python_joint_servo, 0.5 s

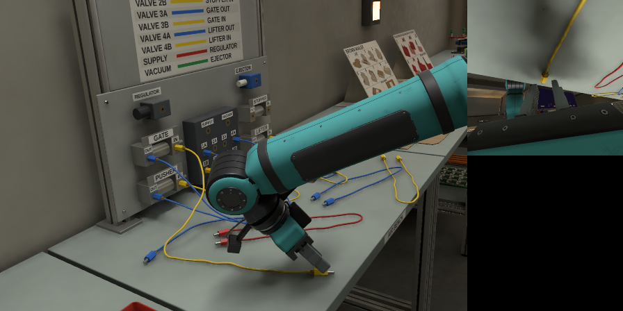R joints -55 2 111 -17 102 154, 377 342 34, -9 -63 -77, 99 -13 0, 27. Camera -236 702 472, 90 -31 -31, -35 -93 -7
arm.servo_j([-0.963, 0.030, 1.944, -0.299, 1.786, 2.696])
arm.gripper.move(0.027)

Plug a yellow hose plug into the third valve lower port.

arm.servo_j([-0.963, 0.034, 1.971, -0.296, 1.742, 2.709])
arm.gripper.move(0.000)
